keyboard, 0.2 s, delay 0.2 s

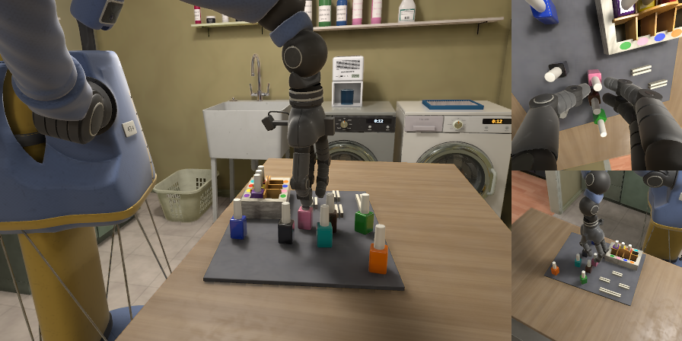R 98 262 707, 6 99 12, 41 -14 90, 22, tips 0 -23 177, 15 21 178, -15 22 178. Base. Camera 348, -1 29 96, 100 3 0

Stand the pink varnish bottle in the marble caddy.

> x12 thumb 0 2 0 index 0 -2 0 middle 0 -1 0
